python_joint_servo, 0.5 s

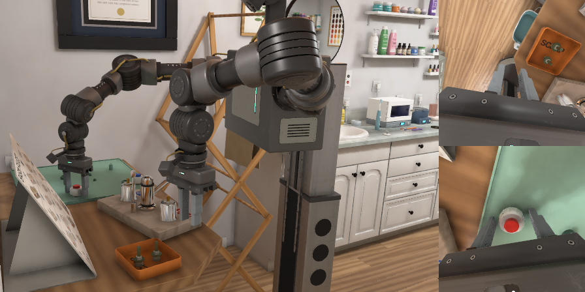R joints 92 18 -125 64 -59 16 -85, 630 -251 26, 0 0 -100, 71 -70 0, 63. L joints 119 53 -128 129 -69 5 6, 409 359 161, 0 0 -100, 43 -90 0, 28. Torso joints 778. Base. Camera 663 1221 550, -34 -91 -24, -94 34 3
right.servo_j([1.598, 0.310, -2.178, 1.116, -1.029, 0.275, -1.487])
right.gripper.move(0.063)
left.servo_j([2.078, 0.928, -2.228, 2.244, -1.203, 0.088, 0.104])
left.gripper.move(0.028)
torso.move(0.778)
base.move(0.000, 0.000, 0.000)

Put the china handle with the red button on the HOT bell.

right.servo_j([1.591, 0.306, -2.181, 1.108, -1.023, 0.274, -1.489])
right.gripper.move(0.033)
